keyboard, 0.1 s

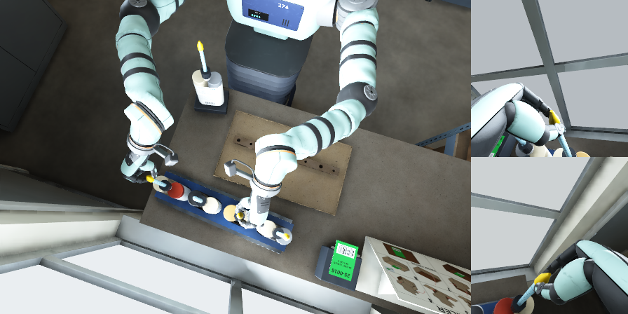R -215 672 91, 18 96 -23, -90 7 -44, 4, tips 13 26 104, 13 49 105, 5 38 53. L 10 674 0, -46 88 -10, -25 -2 97, 3, tips 15 -28 104, 13 -50 105, 6 -37 53. Base. Camera 1061, 0 98 21, 100 0 0

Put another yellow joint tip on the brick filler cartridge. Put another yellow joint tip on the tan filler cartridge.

R> r1 x4 L> r1 x3
